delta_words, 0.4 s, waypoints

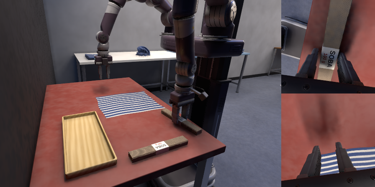R -210 274 979, 0 100 0, 92 0 40, 34. L 177 356 635, 1 100 0, -84 0 -54, 43. Base. Camera 1174, 1 36 93, 100 -3 0

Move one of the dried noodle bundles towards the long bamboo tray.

R right 0 L right 0 close 8 B500500500
